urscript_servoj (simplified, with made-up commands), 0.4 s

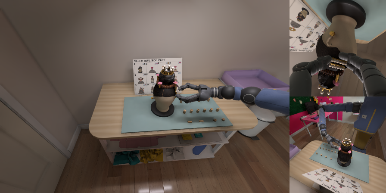R joints 90 61 -109 111 -3 31 -30, 735 -94 194, 9 97 -23, -98 4 -21, 31, tips 0 -29 176, 15 12 173, -15 36 178. Torso joints 586. Base. Camera 138 8 660, 74 15 -66, 20 -98 -1
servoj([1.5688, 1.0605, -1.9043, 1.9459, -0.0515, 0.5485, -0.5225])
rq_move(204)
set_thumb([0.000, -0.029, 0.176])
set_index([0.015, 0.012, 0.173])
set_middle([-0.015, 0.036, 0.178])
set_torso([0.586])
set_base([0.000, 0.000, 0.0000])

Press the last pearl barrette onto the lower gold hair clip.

servoj([1.5690, 1.0640, -1.9033, 1.9479, -0.0549, 0.5462, -0.5246])
rq_move(218)
set_thumb([0.000, -0.028, 0.176])
set_middle([-0.015, 0.034, 0.178])
set_base([0.000, 0.000, 0.0012])
